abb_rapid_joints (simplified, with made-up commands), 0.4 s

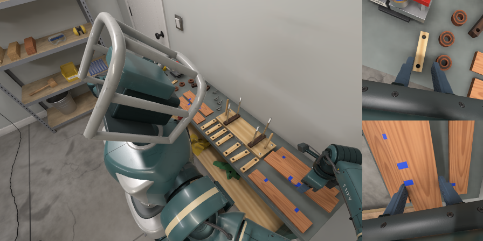R joints 111 62 -118 104 -82 79 -55, 446 -321 88, 0 0 -100, 100 8 0, 59. L joints 112 110 -115 102 -100 58 3, 366 595 63, 49 8 -87, 16 -99 0, 36. Torso joints 405. Base. Camera 6 -294 750, 27 59 -76, 84 -53 -11
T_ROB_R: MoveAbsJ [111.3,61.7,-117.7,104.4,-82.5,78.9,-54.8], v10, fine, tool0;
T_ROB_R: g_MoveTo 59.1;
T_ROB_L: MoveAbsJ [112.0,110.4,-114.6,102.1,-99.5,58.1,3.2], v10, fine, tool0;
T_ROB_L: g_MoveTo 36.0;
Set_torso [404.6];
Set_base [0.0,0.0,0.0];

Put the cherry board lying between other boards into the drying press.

T_ROB_R: MoveAbsJ [117.5,58.3,-115.6,110.7,-77.6,83.0,-45.3], v200, fine, tool0;
T_ROB_R: g_MoveTo 49.7;
